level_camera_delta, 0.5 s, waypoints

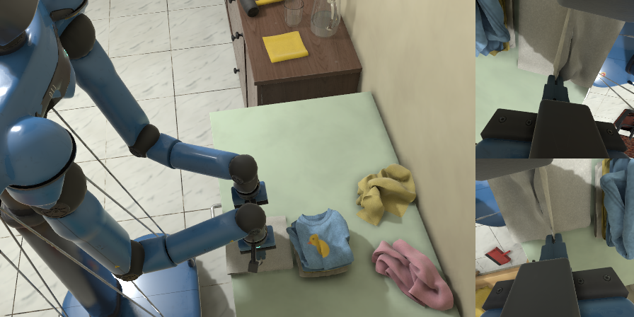R 3 1289 600, 10 99 5, 99 -10 11, 3. L -12 1289 730, 10 99 -2, -99 10 -12, 2. Base. Camera 2172, -4 81 58, 100 5 0

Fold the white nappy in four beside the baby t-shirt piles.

R543531505498502506497 L544532507501502506498 B500500500
